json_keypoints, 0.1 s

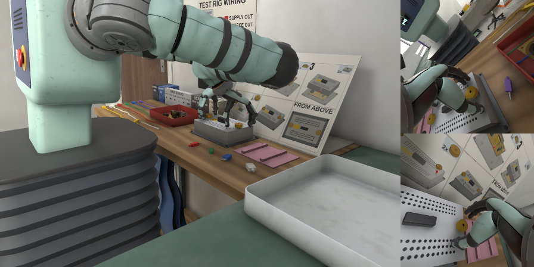R 479 -74 881, 0 0 -100, 83 -56 0, 58, tips 12 4 105, 20 74 105, 5 74 105. L 479 77 880, 0 0 -100, 98 19 0, 57, tips 13 -5 105, 20 -75 106, 5 -74 106. Base. Camera -141 -713 1144, 56 76 -32, 80 -60 -1
{"right": {"points": [478.8, -73.9, 1001.0, 446.9, -52.3, 881.0, 511.4, -95.5, 881.1], "thumb": [11.7, 4.1, 104.6], "index": [20.1, 74.4, 105.4], "middle": [5.1, 74.3, 105.2]}, "left": {"points": [479.8, 76.9, 1000.1, 517.3, 84.4, 880.0, 441.6, 69.7, 880.2], "thumb": [13.2, -4.6, 105.0], "index": [20.2, -74.7, 105.9], "middle": [5.1, -74.0, 105.5]}, "base": [0.0, 0.0, 0.000]}

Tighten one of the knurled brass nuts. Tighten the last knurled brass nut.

{"right": {"points": [478.8, -73.8, 1001.0, 446.2, -51.7, 881.0, 512.0, -95.8, 881.1], "thumb": [12.9, 3.2, 104.2], "index": [20.0, 75.2, 105.3], "middle": [5.0, 75.1, 105.2]}, "left": {"points": [479.6, 77.0, 1000.2, 518.4, 84.8, 880.1, 440.3, 69.6, 880.3], "thumb": [13.4, -3.8, 104.8], "index": [20.1, -76.0, 105.8], "middle": [5.1, -75.1, 105.5]}, "base": [0.1, 0.0, 0.000]}
